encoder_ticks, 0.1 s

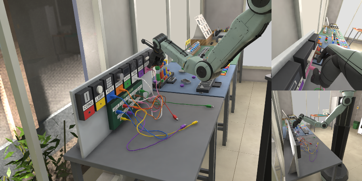R joints 70 33 81 -24 -75 72, 275 -721 1084, 33 -33 -88, -71 -70 0, 12, tips 22 34 129, 23 78 130, 8 52 89, -13 49 80. Torso joints 778. Base. Camera 825 767 1550, -26 -89 -36, -95 31 -8
2849,2424,2972,1781,1189,2873,12,22,34,129,23,78,130,8,52,89,-13,49,80,778,0,0,2048

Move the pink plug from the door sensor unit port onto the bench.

2849,2425,2963,1780,1196,2876,12,22,34,129,23,78,130,7,52,90,-13,49,81,778,0,0,2048
